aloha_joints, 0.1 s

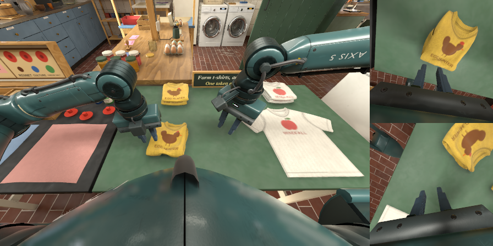R joints 118 43 -112 125 -73 74 -61, 350 -133 146, -1 7 -100, 69 73 4, 28. L joints 75 41 -71 130 87 -100 95, 329 115 116, 1 -7 -100, 14 -99 7, 26. Torso joints 353. Base. Head 0 50. Camera 106 0 456, 64 0 -77, 0 -100 0
[1.312, 0.722, -1.236, 2.268, 1.518, -1.744, 1.650, 0.23, 2.068, 0.756, -1.953, 2.188, -1.267, 1.284, -1.059, 0.26, 0.353, 0.000, 0.000, 0.000, -0.001, 0.872]

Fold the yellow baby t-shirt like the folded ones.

[1.312, 0.735, -1.230, 2.260, 1.534, -1.745, 1.466, 0.23, 2.067, 0.712, -1.951, 2.194, -1.274, 1.251, -0.882, 0.26, 0.353, 0.000, 0.000, 0.000, 0.000, 0.871]
